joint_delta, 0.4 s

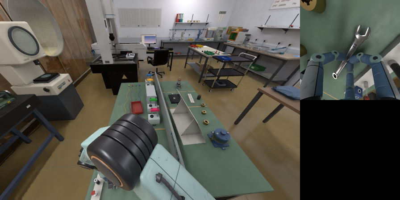R joints -60 45 99 -20 44 -15, 267 405 21, 7 -20 -98, -1 98 -20, 4, tips 0 -18 136, 6 3 132, -5 3 133. Torso joints 309. Base. Camera 56 207 725, 79 -3 -62, -3 -100 0

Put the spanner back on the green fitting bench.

R497522488487500515496t500510493i491494493m510494493 B500500500
